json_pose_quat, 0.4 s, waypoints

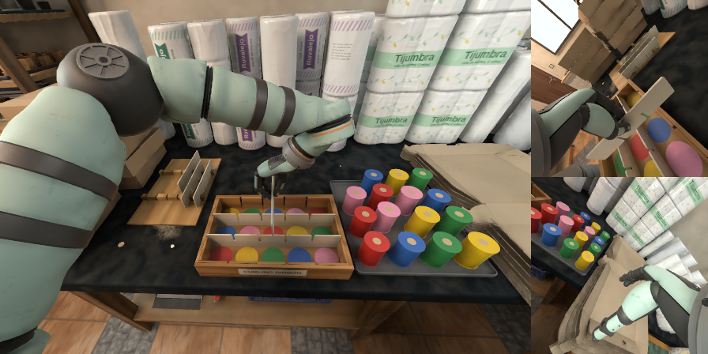R 351 -438 208, -1 0 -100, 100 0 -1, 81, tips 13 -10 103, 18 89 104, 3 90 105. L 511 100 120, 0 0 -100, 19 -98 0, 0, tips 12 -32 104, 18 -45 105, 4 -45 105. Base. Head 14 29. Camera 195 20 449, 73 21 -65, 24 -97 -5
{"right": {"position": [0.351, -0.438, 0.208], "rotation": [0.003, -0.707, -0.707, 0.001], "gripper": 0.081, "thumb": [0.013, -0.010, 0.103], "index": [0.018, 0.089, 0.104], "middle": [0.003, 0.090, 0.105]}, "left": {"position": [0.511, 0.100, 0.120], "rotation": [0.002, -0.995, -0.095, -0.002], "gripper": 0.000, "thumb": [0.012, -0.032, 0.104], "index": [0.018, -0.045, 0.105], "middle": [0.004, -0.045, 0.105]}, "base": [0.000, 0.000, 0.000], "head": [0.246, 0.502]}

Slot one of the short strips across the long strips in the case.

{"right": {"position": [0.350, -0.438, 0.207]}, "left": {"position": [0.488, 0.003, 0.108], "rotation": [-0.001, -0.995, -0.095, -0.001], "thumb": [0.013, -0.036, 0.103], "index": [0.017, -0.042, 0.104], "middle": [0.004, -0.044, 0.104]}}
